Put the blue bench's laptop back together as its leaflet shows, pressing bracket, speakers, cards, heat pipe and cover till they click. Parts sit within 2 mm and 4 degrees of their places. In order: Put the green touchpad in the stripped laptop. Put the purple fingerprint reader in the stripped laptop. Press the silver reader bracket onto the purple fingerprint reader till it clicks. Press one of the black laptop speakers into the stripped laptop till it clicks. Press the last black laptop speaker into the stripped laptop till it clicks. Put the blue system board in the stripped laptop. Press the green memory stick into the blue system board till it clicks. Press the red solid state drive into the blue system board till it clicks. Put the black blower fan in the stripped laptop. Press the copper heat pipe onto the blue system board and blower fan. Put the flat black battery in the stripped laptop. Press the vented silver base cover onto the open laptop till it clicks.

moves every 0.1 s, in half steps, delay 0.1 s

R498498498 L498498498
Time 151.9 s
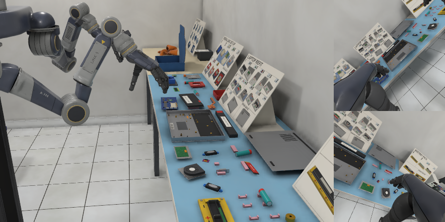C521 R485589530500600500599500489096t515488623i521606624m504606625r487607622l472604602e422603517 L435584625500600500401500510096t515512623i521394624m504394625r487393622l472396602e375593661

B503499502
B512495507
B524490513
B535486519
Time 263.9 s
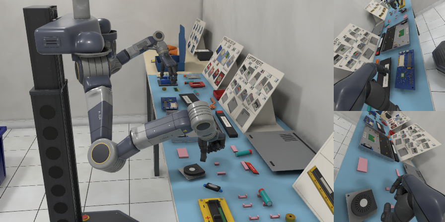C521 R536641496503600507545493589014t517526607i517568608m507543574r490540566l478539560e456622471 L502628700500600500442500582096t515509624i523397625m507397625r490459566l478461559e427605693

R523504407500520498500e505480482
R518514427500516500500e505486488
R512526451500510500500
R505530474
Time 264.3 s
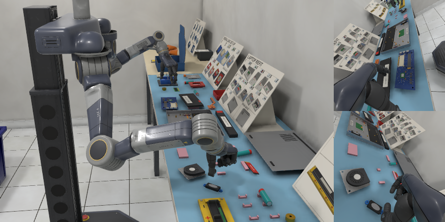C521 R540643479504600507555491583014t517526607i517568608m507543574r490540566l478539560e457619469 L502628700500600500442500582096t515509624i523397625m507397625r490459566l478461559e427605693

R500528492
R498516502
R498504502500502500500
hold
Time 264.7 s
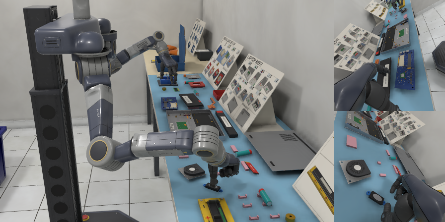C521 R541649476505600507557491582014t517526607i517568608m507543574r490540566l478539560e456620469 L502628700500600500442500582096t515509624i523397625m507397625r490459566l478461559e427605693

hold
R490506506
R483514515500498500500
R481524515
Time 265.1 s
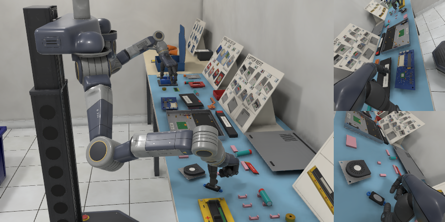C521 R540650477505600507557491581014t517526607i517568608m507543574r490540566l478539560e455622471 L502628700500600500442500582096t515509624i523397625m507397625r490459566l478461559e427605693

R485532513
R490530508
R496522502
R498512498
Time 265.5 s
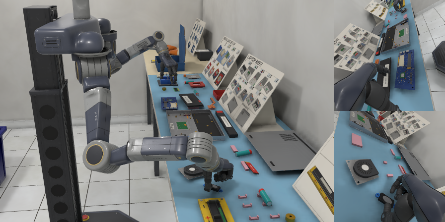C521 R538656480505600507557492582014t517526607i517568608m507543574r490540566l478539560e453625473 L502628700500600500442500582096t515509624i523397625m507397625r490459566l478461559e427605693

hold
hold
Rt500504500i501496500
Rt500505500i501495500
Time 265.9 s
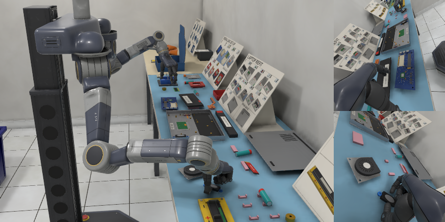C521 R537657479504600507557492582013t517527607i517567608m507543574r490540566l478539560e452625474 L502628700500600500442500582096t515509624i523397625m507397625r490459566l478461559e427605693

Ri500495500
Ri500495500
Ri500495500
Rt500498499i500498499
Rt500500498i500498498m500500497r500500497l501500498
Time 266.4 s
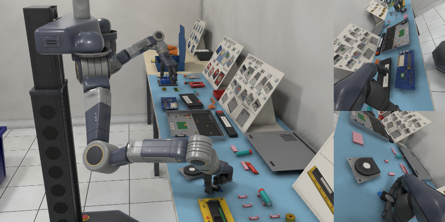C521 R537657479504600507557492582007t517530607i518562609m507543574r490540566l478539560e452625474 L502628700500600500442500582096t515509624i523397625m507397625r490459566l478461559e427605693

hold
Rt500504499i500497499m500500497r500500497l501500497
Rm500500497r500500497
Rm500500497r500500497l500500498
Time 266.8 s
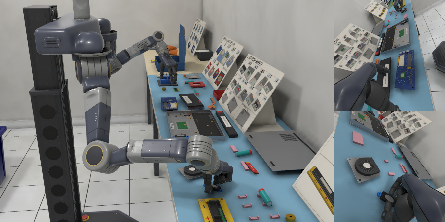C521 R537657479504600507557492582007t517530606i518561608m507543571r490540563l479539557e452625474 L502628700500600500442500582096t515509624i523397625m507397625r490459566l478461559e427605693

R500498500m500500497r500500497l500500498
R500488500r500501498l500501498
R498474500m500501498
R498454500e503484484
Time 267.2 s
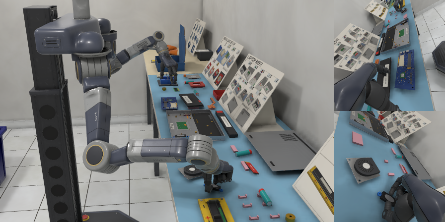C521 R538655479504600507557492582007t517531607i518562608m507543568r490541560l479540554e453624473 L502628700500600500442500582096t515509624i523397625m507397625r490459566l478461559e427605693

R496442506500498498500e505480482
R492448534500494500500
R485462567500492500500
R482482589500490500500
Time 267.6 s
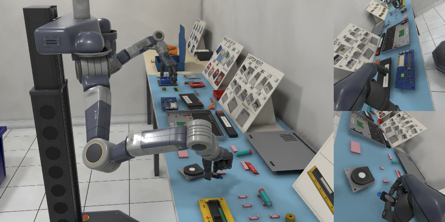C521 R537644485505600507554491583007t517531607i518562608m507544567r490541560l479540554e453623472 L502628700500600500442500582096t515509624i523397625m507397625r490459566l478461559e427605693

R481494599500488500500
R481498603500486500500e503518520
R481500601500486500500
R481500599502486500500 L498498498
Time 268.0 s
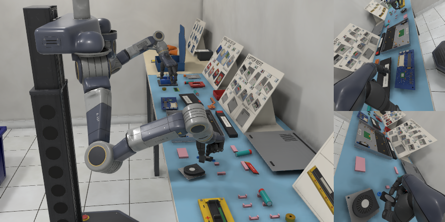C521 R533643504504600507547492588007t517531607i518562608m507544567r490541560l479540554e453627476 L502628700500600500442500582096t515509624i523397625m507397625r490459566l478461559e427605693

R481500601502486500500
R481498601500488500500
R479500601500488500500e521506517
R481500601502486500500
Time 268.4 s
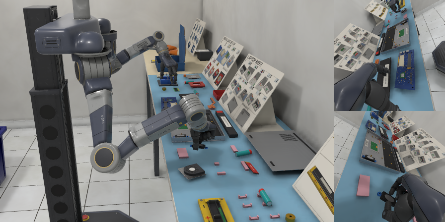C521 R529643530503600507537492593007t517531606i518562608m507544567r490541560l479540554e457630482 L502628700500600500442500582096t515509624i523397625m507397625r490459566l478461559e427605693

R481498599502486500500
R481498599500488500500
R479500601500488500500
R479500601502486500500
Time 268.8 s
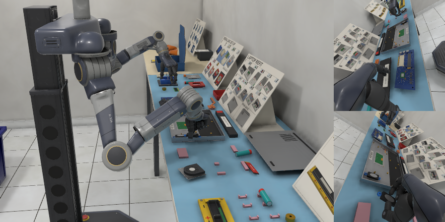C521 R525643553502600507528493596007t517531606i518562608m507544567r490541560l479540554e465631487 L502628700500600500442500582096t515509624i523397625m507397625r490459566l478461559e427606693

R481498599502488500500e547490524
R481498599502488500500e553486525
R481500599502486500500
R481500599502486500500
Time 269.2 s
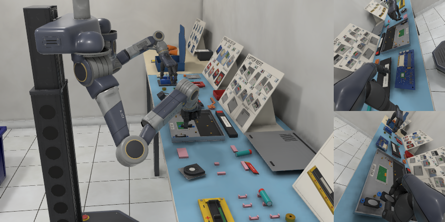C521 R521643573501600508519492598007t517531606i518562608m507544567r490541560l479540554e474629492 L502628700500600500442500582096t515509624i523397625m507397625r490459566l478461559e427605693

R481498599502488498500
R481498599502488498500
R481498599502488500500
R483498599502488500500e551472564
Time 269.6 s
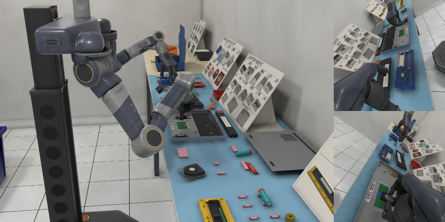C521 R517643599500600508507492599007t517531606i518562608m507544567r490541560l479540554e489624506 L502628700500600500442500582096t515509624i523397625m507397625r490459566l478461559e427605693

R483498599502488498500e547468568
R483500597502488498500
R483502595502488500500
R486510577502490500500
